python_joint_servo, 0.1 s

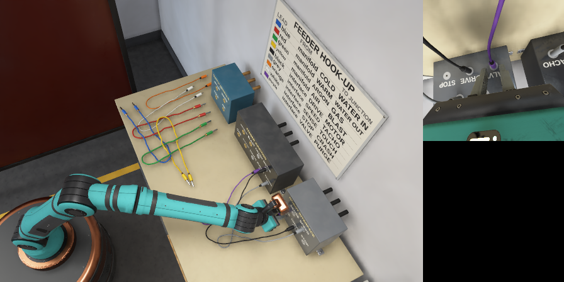R joints 42 32 72 39 36 -53, 895 -642 74, 74 -17 -65, 22 98 0, 26. Camera 374 -826 1352, 34 40 -85, 79 -62 3
arm.servo_j([0.735, 0.561, 1.262, 0.679, 0.634, -0.929])
arm.gripper.move(0.026)

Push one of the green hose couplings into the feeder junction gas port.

arm.servo_j([0.739, 0.490, 1.268, 0.629, 0.688, -0.868])
